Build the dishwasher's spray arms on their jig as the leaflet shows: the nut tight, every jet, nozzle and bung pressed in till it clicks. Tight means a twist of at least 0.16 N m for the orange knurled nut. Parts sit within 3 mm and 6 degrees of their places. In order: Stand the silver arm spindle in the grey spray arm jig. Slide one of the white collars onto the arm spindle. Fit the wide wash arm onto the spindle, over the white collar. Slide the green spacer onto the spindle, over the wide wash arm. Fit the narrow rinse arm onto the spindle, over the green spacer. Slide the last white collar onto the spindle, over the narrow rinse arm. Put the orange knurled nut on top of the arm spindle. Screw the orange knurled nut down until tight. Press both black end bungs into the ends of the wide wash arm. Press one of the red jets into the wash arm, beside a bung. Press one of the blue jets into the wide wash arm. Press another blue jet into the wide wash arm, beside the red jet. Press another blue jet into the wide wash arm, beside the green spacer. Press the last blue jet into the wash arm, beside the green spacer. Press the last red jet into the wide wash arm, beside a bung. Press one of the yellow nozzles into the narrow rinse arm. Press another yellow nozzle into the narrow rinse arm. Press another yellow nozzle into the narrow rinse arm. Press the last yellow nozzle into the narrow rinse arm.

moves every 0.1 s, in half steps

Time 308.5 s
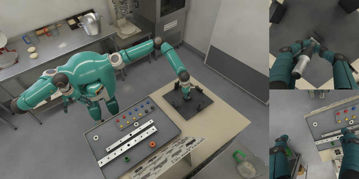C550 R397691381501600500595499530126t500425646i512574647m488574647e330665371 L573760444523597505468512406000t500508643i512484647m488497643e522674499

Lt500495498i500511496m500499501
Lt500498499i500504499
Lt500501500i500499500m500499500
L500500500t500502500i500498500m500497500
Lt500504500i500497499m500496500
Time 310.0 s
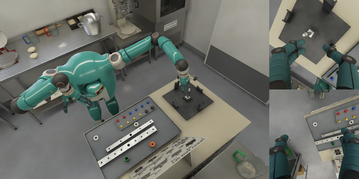C550 R397691381501600500595499530126t500425646i512574647m488574647e330665371 L562731439521598504459512410043t500530646i512470647m488471646e519669504

L409518452504524507500
L408526450504524507500
L407528453502524508500
L407526453502524508500
L409526452502522508500
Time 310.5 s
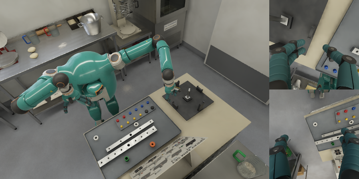C550 R397691382501600500595499530126t500425646i512574647m488574647e330665371 L537738425516599503439512422043t500530646i512470647m488471646e521671498

L409528452502522508500e507506454
L407526453502524508500
L405524450501526506500
L407528453501524506500
L410528454502524508500
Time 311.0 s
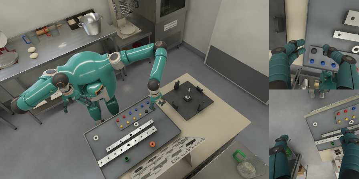C550 R397691381501600500595499530126t500425646i512574647m488574647e330665371 L511745412510599502422509438043t500530646i512470647m488471646e523673484

L410528454502524508500
L407526453500524507500
L407526453500524507500e492514423
L409526452500524507500e487516419
L409526452499524505500e481518418
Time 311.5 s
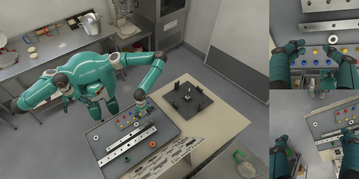C550 R397691381501600500595499530126t500425646i512574647m488574647e330665371 L486753399504600501409504458043t500530646i512470647m488471646e522678463

L413528456499522505500
L436530466499516505500
L460532480500510504500
L483520491
hold
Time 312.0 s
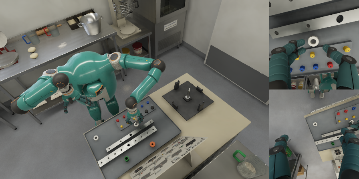C550 R397691381501600500595499530126t500425646i512574647m488574647e330665371 L473760393501600501405502468043t500530646i512470647m488471646e517683449

hold
L500500500
L500504500
L500522500
L502538499
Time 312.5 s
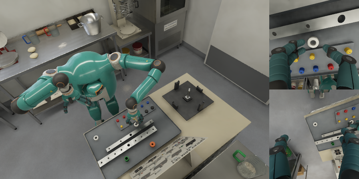C550 R397691381501600500595499530126t500425646i512574647m488574647e330665371 L473763393501600501405501468043t500530646i512470647m488471646e517684448

L502540499
L502532499
L500518500
hold
Li500501500
hold
